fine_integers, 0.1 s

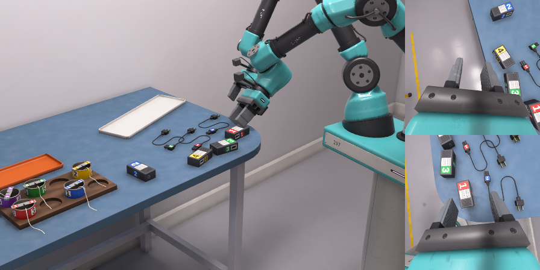R 398 -424 124, 69 12 -72, 17 -99 1, 67. L 593 -176 175, 76 1 -65, -18 -96 -22, 39. Camera 1596 1137 875, -50 -76 -41, -83 55 0
39769,-42367,12416,-28456,-2514,-11601,6700,59281,-17607,17538,-27115,3943,-12498,3872

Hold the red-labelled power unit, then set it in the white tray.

39803,-41191,11409,-28253,-2844,-11639,6700,59258,-18773,16327,-27092,1618,-12516,3872
